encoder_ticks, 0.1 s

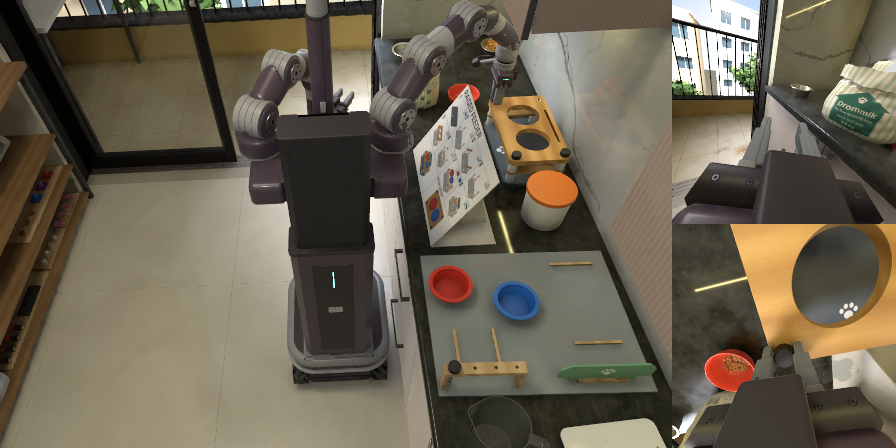R joints 52 43 20 67 -1 50 40, 363 -586 128, 0 -1 -100, -100 3 0, 28. L joints -30 67 39 76 1 -92 0, 529 -78 52, 88 -48 0, -48 -88 -1, 36. Torso joints 766. Base. Camera -1107 -27 1260, 64 1 -77, -4 -100 -4
2645,2533,2277,2805,2042,2621,2501,28,1707,2806,2497,2911,2061,1003,2046,36,766,0,0,2048

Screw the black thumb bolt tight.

2643,2526,2282,2812,2042,2613,2825,0,1708,2806,2496,2911,2060,1003,2046,36,766,0,0,2048
